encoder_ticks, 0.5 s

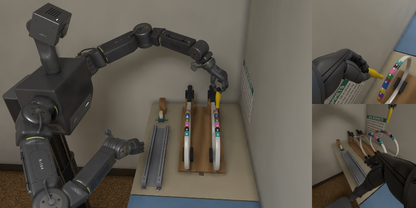R joints 52 55 -78 133 -112 43 -135, 315 -21 288, -44 41 -80, 74 67 -6, 81, tips 13 -10 103, 18 89 104, 3 90 105, -11 90 102, -24 88 86. L joints 109 42 -114 73 96 -48 15, 671 253 432, 2 3 -100, -96 28 -1, 10, tips 12 -28 104, 19 -50 105, 4 -49 105, -9 -36 47, -18 -35 43. Torso joints 889. Base. Camera 683 -836 1097, -23 80 -56, 97 22 -8
2641,2669,1159,3567,770,2538,509,81,13,-10,103,18,89,104,3,90,105,-11,90,102,-24,88,86,3293,2523,750,2879,3138,1501,2219,10,12,-28,104,19,-50,105,4,-49,105,-9,-36,47,-18,-35,43,889,0,0,2048

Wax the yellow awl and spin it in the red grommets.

2643,2666,1160,3566,770,2541,512,81,13,-10,103,18,89,104,3,90,105,-11,90,102,-24,88,86,3307,2519,726,2908,3059,1496,2371,0,15,-45,98,18,-42,102,5,-41,101,-9,-36,47,-18,-34,43,888,0,0,2048
